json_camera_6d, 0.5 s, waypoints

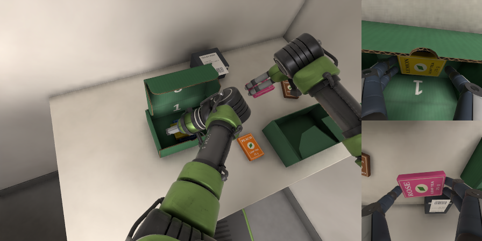R 278 -122 663, -20 21 96, -88 39 -27, 82, tips 0 -49 145, 12 50 146, -12 50 146. L 13 23 667, -18 16 97, -93 29 -22, 96, tips 0 57 145, 12 -57 147, -12 -56 147. Base. Camera 636, 6 -47 -88
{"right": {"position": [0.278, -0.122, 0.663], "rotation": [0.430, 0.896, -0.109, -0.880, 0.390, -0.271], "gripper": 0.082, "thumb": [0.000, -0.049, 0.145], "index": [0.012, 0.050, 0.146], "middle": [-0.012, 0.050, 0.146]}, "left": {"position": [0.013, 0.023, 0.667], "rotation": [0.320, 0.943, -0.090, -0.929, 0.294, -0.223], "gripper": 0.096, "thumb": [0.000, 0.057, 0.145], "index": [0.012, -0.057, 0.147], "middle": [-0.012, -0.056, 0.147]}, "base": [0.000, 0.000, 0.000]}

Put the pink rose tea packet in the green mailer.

{"right": {"position": [0.278, -0.122, 0.663], "rotation": [0.430, 0.896, -0.109, -0.880, 0.390, -0.270], "gripper": 0.068, "thumb": [0.000, -0.038, 0.145], "index": [0.012, 0.039, 0.146], "middle": [-0.012, 0.042, 0.147]}, "left": {"position": [0.013, 0.007, 0.617], "rotation": [0.320, 0.943, -0.090, -0.929, 0.294, -0.223], "gripper": 0.097, "thumb": [0.000, 0.058, 0.145], "index": [0.012, -0.056, 0.147], "middle": [-0.012, -0.056, 0.147]}, "base": [0.000, 0.000, 0.000]}
